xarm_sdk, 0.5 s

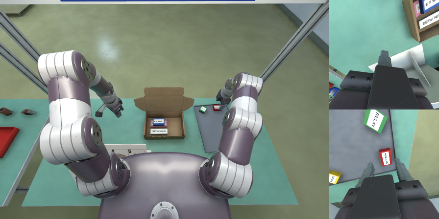R 554 -394 85, 8 -4 -100, 100 6 8, 62. L 399 269 202, -2 1 -100, -63 -77 1, 0. Base. Head 0 58. Camera 13 -1 884, 53 0 -85, 0 -100 0
right.set_servo_cartesian([553.7, -394.5, 85.1, 175.6, 2.7, 93.3])
right.set_gripper_position(562)
left.set_servo_cartesian([399.1, 268.6, 202.2, 179.4, 1.3, -39.4])
left.set_gripper_position(0)
base.move(0.0, 0.0, 0.0)
head.move(0.1, 58.1)

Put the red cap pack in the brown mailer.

right.set_servo_cartesian([563.3, -403.4, 81.3, 174.4, 3.4, 93.5])
left.set_servo_cartesian([398.7, 269.1, 202.1, 179.3, 1.3, -39.4])
head.move(0.0, 58.0)
